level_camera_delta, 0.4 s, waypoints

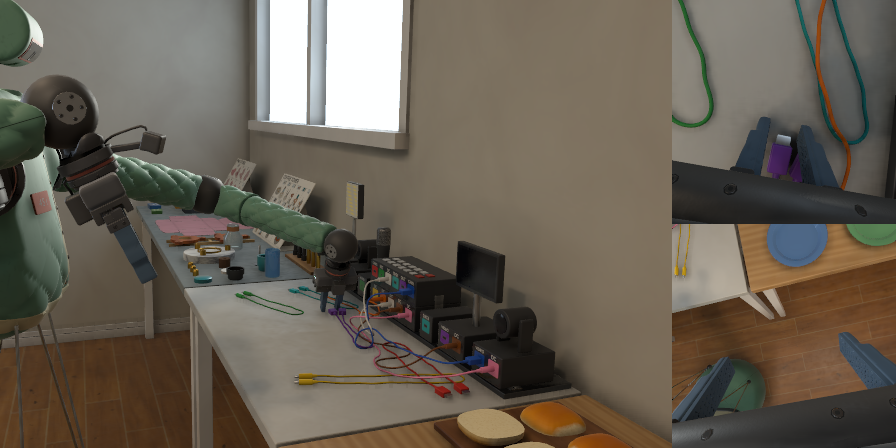R -249 197 836, 39 91 15, 36 0 -93, 110. L -6 533 1762, -13 91 40, 95 0 30, 30. Base. Camera 549, 0 17 99, 100 -2 0

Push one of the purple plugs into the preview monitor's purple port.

R500500500 L499500489 B500500500
